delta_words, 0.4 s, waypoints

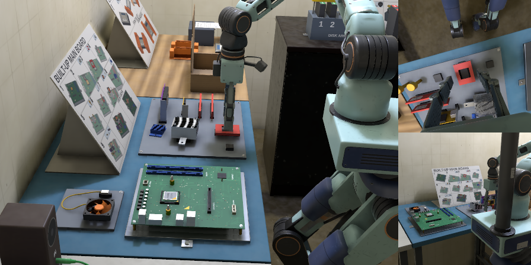R 105 669 1326, 0 100 0, -3 0 -100, 70. Base. Camera 727, 2 48 88, 100 -3 0

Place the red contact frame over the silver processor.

R left 1 down 23 tipaway 0
